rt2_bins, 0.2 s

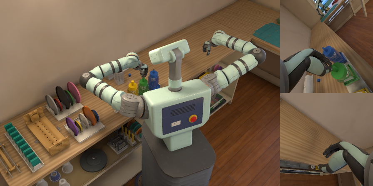R 482 -459 202, 1 0 -100, 99 -13 1, 30, tips 13 18 104, 20 61 105, 6 61 105. L 447 15 164, 1 0 -100, -52 85 -1, 1, tips 13 -33 104, 20 -47 105, 5 -46 104. Base. Camera -902 561 1361, 68 -26 -68, -36 -93 0

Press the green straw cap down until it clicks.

0 128 128 128 128 128 128 159 128 128 128 128 128 128 128 128 128 128 128 127 128 128 128 255 129 122 126 127 131 127 128 130 127 128 128 128
